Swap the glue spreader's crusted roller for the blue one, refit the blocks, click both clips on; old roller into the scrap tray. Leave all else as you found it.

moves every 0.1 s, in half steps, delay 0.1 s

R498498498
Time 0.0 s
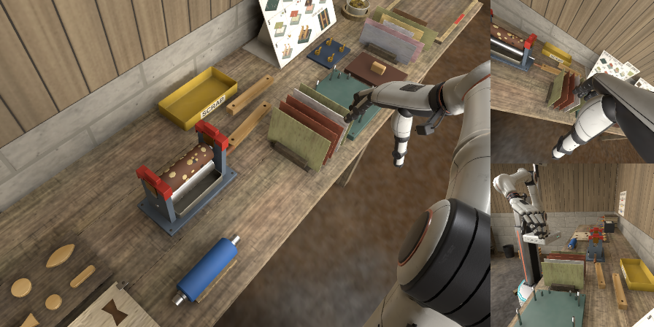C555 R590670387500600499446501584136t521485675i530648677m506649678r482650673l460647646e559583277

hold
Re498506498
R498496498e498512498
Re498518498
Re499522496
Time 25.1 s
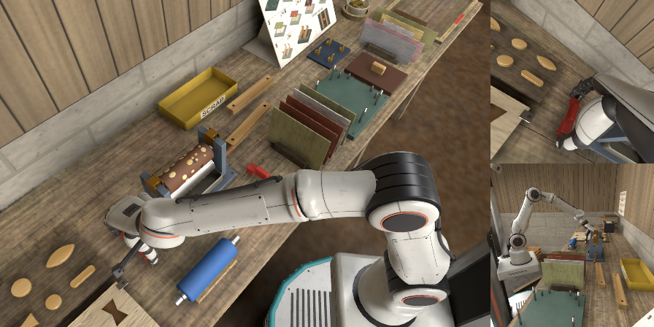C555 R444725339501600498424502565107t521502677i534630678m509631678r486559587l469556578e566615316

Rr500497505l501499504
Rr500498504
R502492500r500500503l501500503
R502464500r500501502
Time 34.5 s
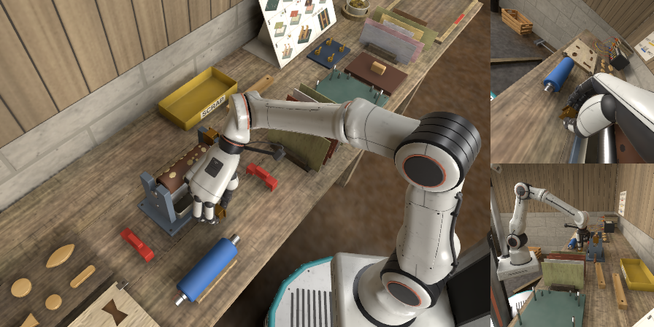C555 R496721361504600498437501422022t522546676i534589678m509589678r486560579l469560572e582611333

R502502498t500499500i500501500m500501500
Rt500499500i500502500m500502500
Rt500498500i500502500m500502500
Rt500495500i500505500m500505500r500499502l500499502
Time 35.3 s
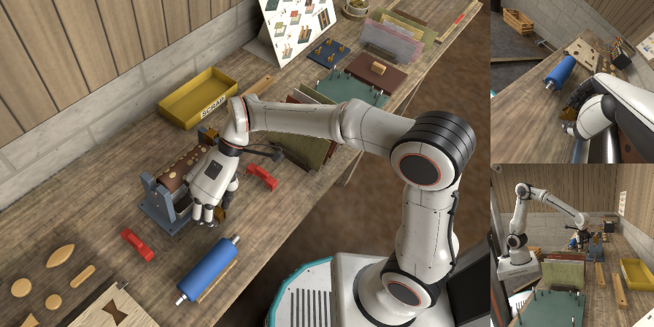C555 R496722361503600498437501422036t522538676i534595678m509595678r486557586l469557578e582611333

Rr500500503l501498504
Rr500500503l501498504
R502494500t500497500i500503500m500503499r500500503l500500502
R502466500t500495500i500505500m500505499r500500503l500500502
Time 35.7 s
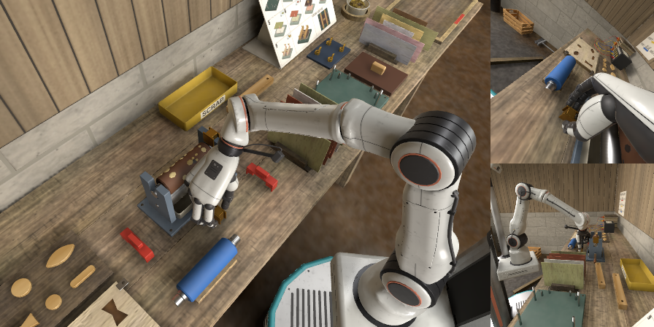C555 R496722361503600498437501422037t522538676i534595678m509596678r486557591l470555583e582611333

R502434502m500504500r500500503
R500412512
R497404526
R495406542
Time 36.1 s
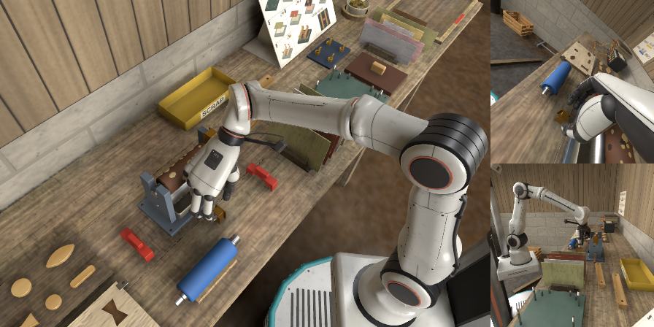C555 R496707363503600499437501422046t521533676i534600678m509600678r486557594l470555585e586610330

R494412558
R493422570
R490430577500502500500
R489440585
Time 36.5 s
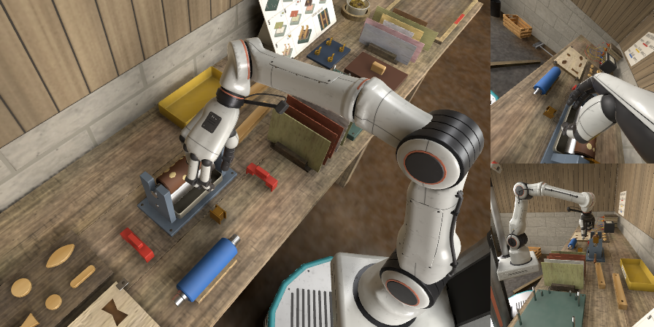C555 R494688377502600498437500422046t521533676i534600678m509600678r486557594l470555585e583612337

R488450589
R488464589502502500500
R489480583
R494500560
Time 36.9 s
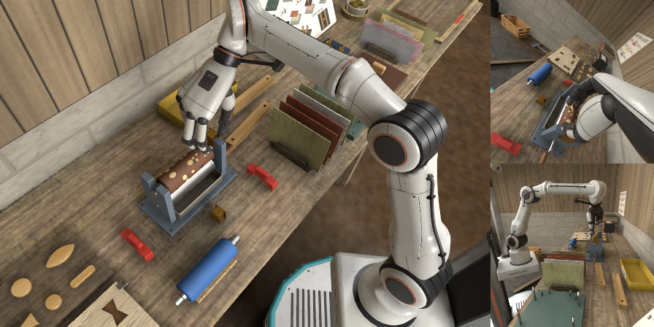C555 R491678396502600498436500423046t521533676i534600678m509600678r486557594l470555585e575620350

R498516534
R500514514
hold
hold
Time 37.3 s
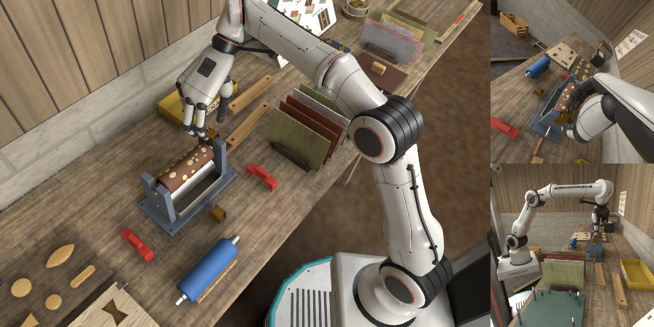C555 R490680403502600498436500423046t521533676i534600678m509600678r486557594l470555585e573623353

hold
hold
R502516498502500500500t500503500i500498500m500497500
R502532498i500499500m500499500
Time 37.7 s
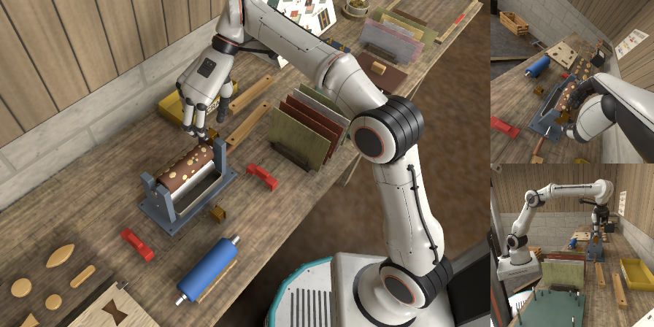C555 R490681403502600499436500423046t521533676i534600678m509600678r486557594l470555585e573622353

R502536500t501512498i499495499m499495498r500500497l501501497
R502530500t500503500i500496500m500496500r499500500l501500500
R502520498t500501501m500496501r500500501
R504510499t499500501i501497500m500497501l500500501
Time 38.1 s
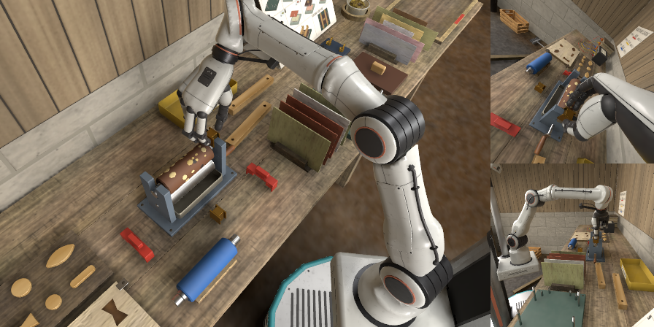C555 R490688403502600499436501423034t522540676i533595678m509595677r486557593l470555584e573622353

R502502498i500496500m500495500
R502500498t500504500i500496500m500495500
Rt500504500i500496500m500495500
Rt500504500i500496500m500500499
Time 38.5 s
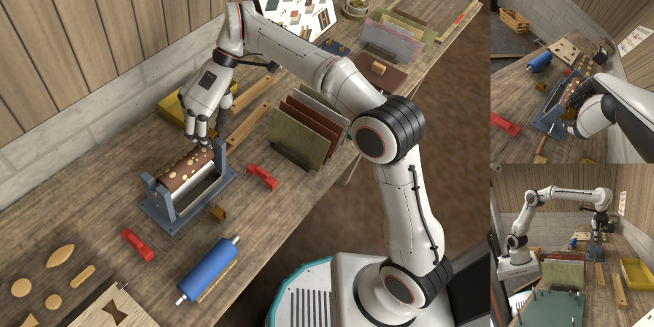C555 R490689403502600500436501423027t522542676i534591678m509590678r486557594l470556584e573622353

Rt500504500i500496500m500501500
Rt501507498i499497499m500495498r500500499l500500499
Rt502517495i498493498m499489497r500500496l500500496
Rt503526490i498487495m499485494r500500496l501501496
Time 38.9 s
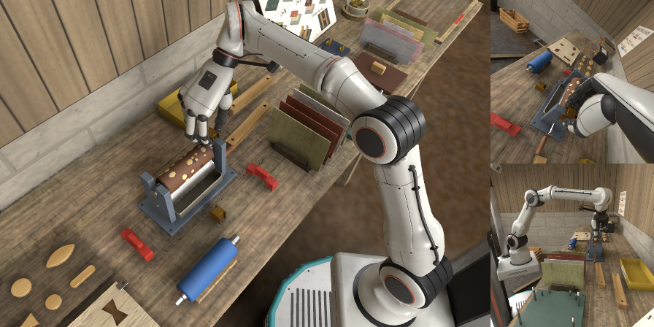C555 R490689403502600500436501423023t522545676i534589678m509589678r486557593l470556584e573622353

Rt502526491r500500496l501501496
Rt502526491i498486495m500485494r500500496l501501497
Ri498487496r500500496l501501497
Rr500501496l500501497
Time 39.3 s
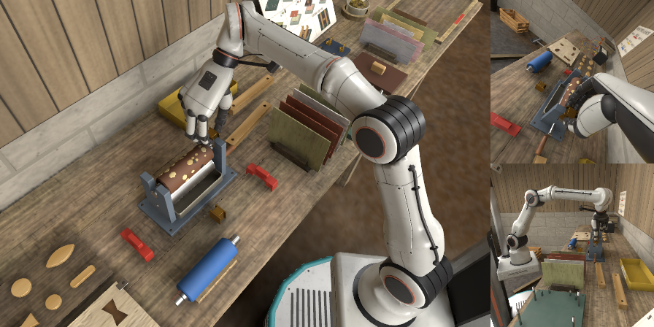C555 R490690403502600499436501423021t522546676i534589677m509588677r486557587l470557578e573622353

R502492498r500501496l500501497
R502470498
R502446498r499501496l500501497
R505430495
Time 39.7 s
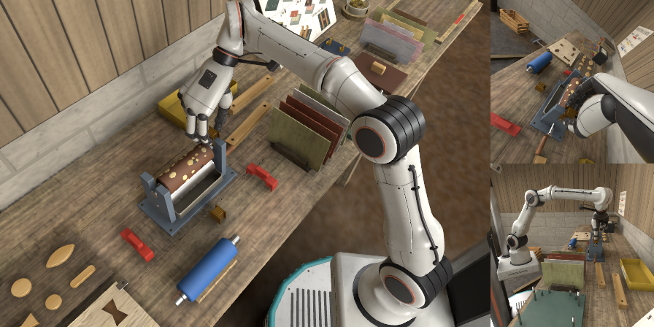C555 R490686403502600499436501423021t522546676i534588677m510588678r486558583l470558575e573622353

R510432487
R525454465r500502499l500501499
R540486445500500500500
R549520432
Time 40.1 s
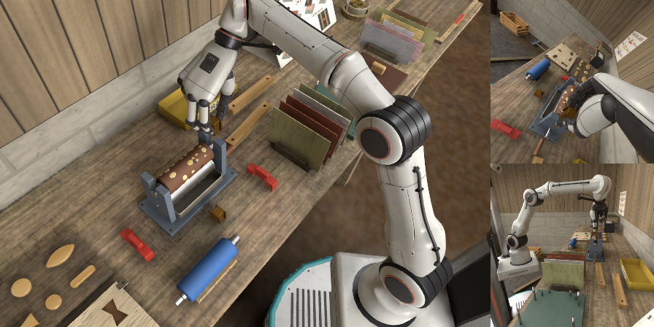C555 R494675398501600500436501423021t522546676i534588677m510588678r486559580l469560573e579617346

R552548430r499502499
R547570436
R540582445
R532592458
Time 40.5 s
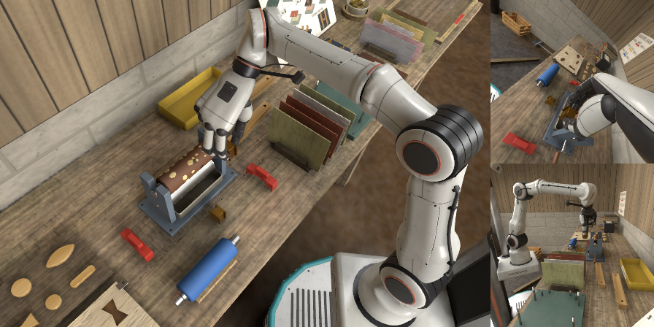C555 R504687383501600500436501423021t522546676i534588677m510588678r485561579l469560572e589610333

R524596469
R517596478
R510590485
R505568493
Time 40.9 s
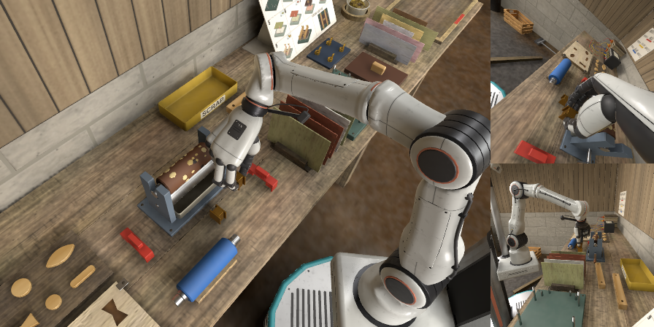C555 R509709377502600500436501423021t522546676i534588677m510588678r485561579l469560572e589610333

R504544497
R502520498
hold
hold
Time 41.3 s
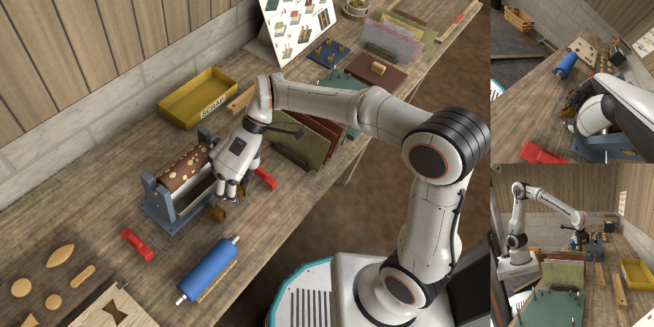C555 R509718376502600499436501423021t522546676i534588677m510588678r485561579l469560572e587610335

hold
R500510500500498498500
R500522500501496496500t501520494i499490497m499489496
R498520500t500507498i500497499m500496499
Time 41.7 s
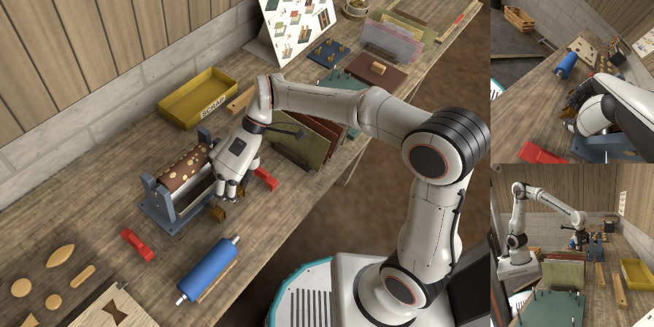C555 R509719376503600500437501423021t522546676i534588677m510588678r485561579l469560572e586611336

R500510500t500499500i500501500m500501500
R502502498t500499500
R502502498t500499500i500502500m500502500
Rt500499500i500503500m500502500
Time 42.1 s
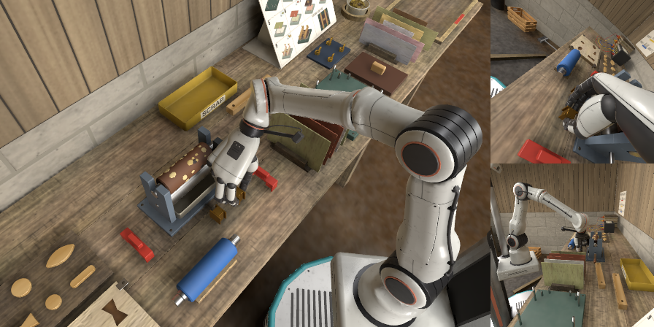C555 R509722376503600500437502422026t522543676i534590678m510590678r485561579l469560572e586611337

Rt500496500i500505500m500506500r500499502l500499502
Rt500494500r500500505l501497506
Rt500496500r500497508l501498504
Rm499501500r500499504l501498507
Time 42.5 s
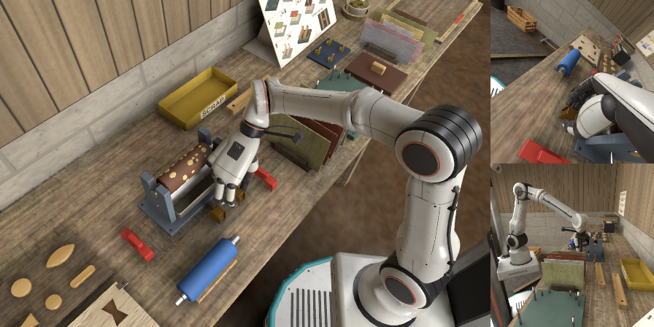C555 R509722377503600500437502422036t522538676i534595678m510596678r485560583l469558576e586611337

Rr500496506l500500504
Rr500497505l500500504
Rr500498504l501500502
R500492500t500496501i500504501m500503500r500500503l501500502
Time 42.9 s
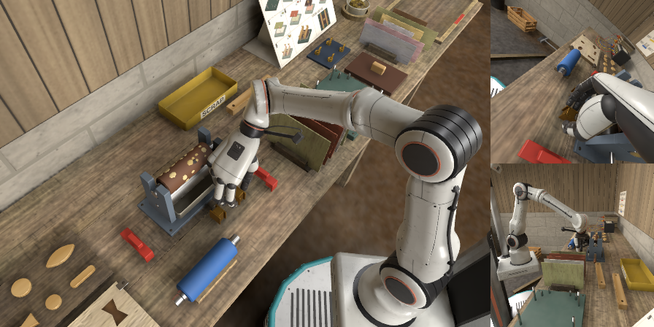C555 R509722377503600500437502422037t522538676i534595678m509596678r486556591l469557582e586611337

R500464498t500491501i500509501m500509500r500501502l501499502
R500432498500502500500t500486500i500514500m500514500r500501502
R494410501500512500500t500484500i500515500m500515500
R483402504500522500500
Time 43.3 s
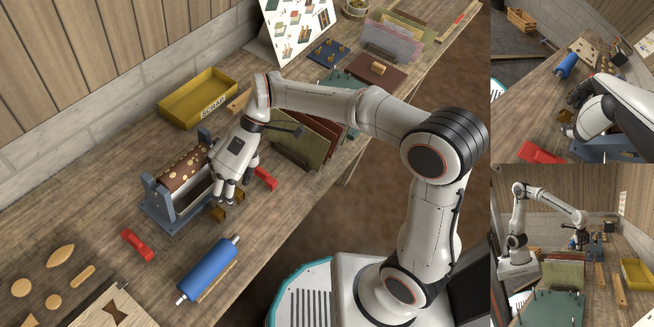C555 R508712377503600500436502423061t522526677i534607678m509608678r486557594l470556584e589609333

R477416503500530500500
R473434503500536500500
R473448505500538502500
R473458507500538502500
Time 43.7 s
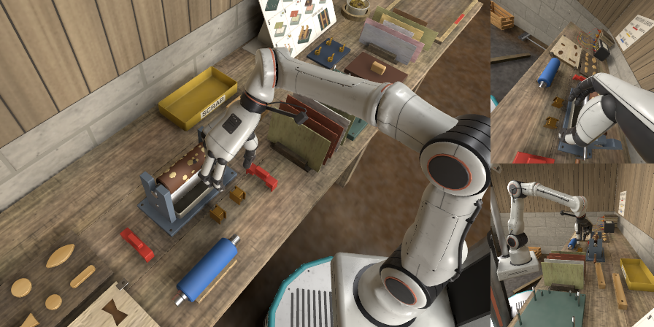C555 R503695378503600499419502441076t521518677i534614678m509615678r486557594l470556584e594607327

R473466505502538502500
R473470505502538502500
R473472505502538502500
R473476505502538502500
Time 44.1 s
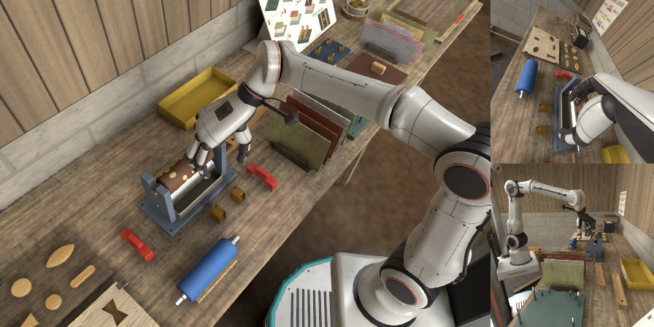C555 R497688379503600498406502467076t521517677i534614678m509615678r486557594l470556584e597606323

R473480505502538502500
R473482505504538503500
R471484504504538503500
R471486504504538503500
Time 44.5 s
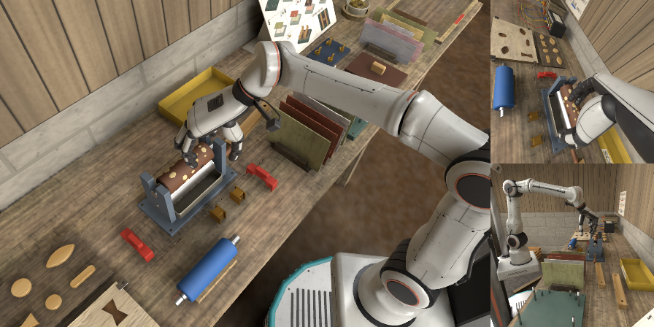C555 R490683380502600498400502495076t521517677i534614678m509615678r486557594l470556584e599606319

R473488507504538503500
R473490507502538502500
R471492504502538502500
R471496504504538501500
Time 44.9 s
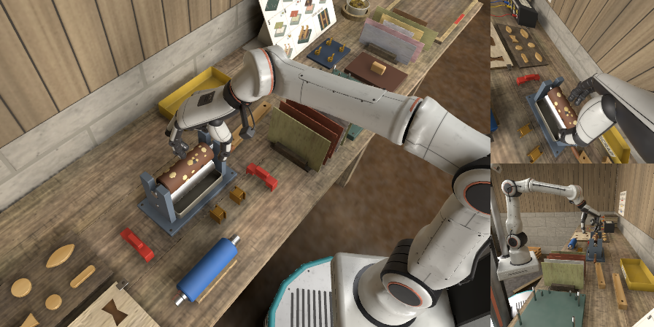C555 R484681381501600498403502525076t521517677i534614678m509615678r486557594l470556584e600606318

R473500505504538501500
R473504507502536500500
R475508507502534500500
R475514505504532501500
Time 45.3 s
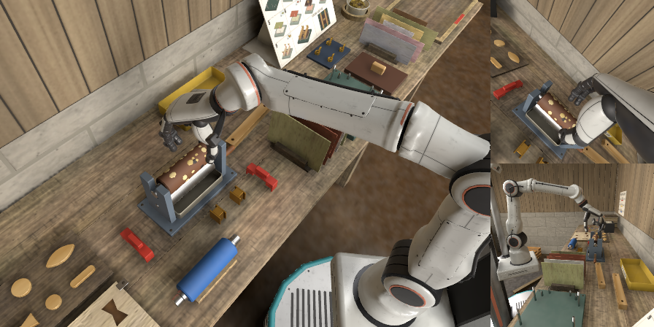C555 R478681383501600498414502551076t521517677i534614678m509615678r486557594l470556584e597606319

R482522502504524501500
R490524501502514500500
R498516502502506500500
hold
